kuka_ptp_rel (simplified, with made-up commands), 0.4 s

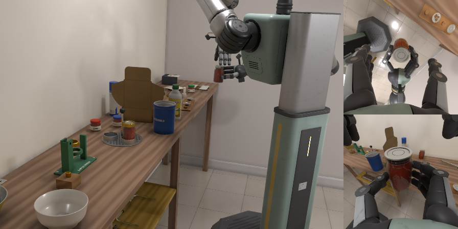R joints 27 58 -52 127 -19 4 144, 454 -6 224, 30 93 -20, 95 -31 0, 47, tips 0 -34 144, 23 31 146, 0 31 146, -23 30 146. L joints 131 9 -112 106 -66 35 -12, 454 1 308, 0 2 -100, 95 -31 -1, 126, tips 0 75 145, 23 -74 147, 0 -74 147, -23 -74 147. Torso joints 689. Base. Camera -1095 1175 590, 83 -48 -29, -49 -87 4

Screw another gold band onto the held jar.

R: PTP_REL {A1 0.07, A2 -0.05, A3 0.00, A4 0.03, A5 -0.06, A6 -0.08, A7 0.06}
R: GRIP(32.8)
L: PTP_REL {A1 2.23, A2 6.48, A3 -2.81, A4 4.62, A5 -0.01, A6 -0.50, A7 0.40}
L: GRIP(103.6)
L: SET_thumb({thumb_x 0.0, thumb_y -12.8, thumb_z -0.5})
L: SET_index({index_x 0.0, index_y 13.9, index_z -0.6})
L: SET_middle({middle_x 0.0, middle_y 14.0, middle_z -0.6})
L: SET_ring({ring_x 0.0, ring_y 13.8, ring_z -0.5})
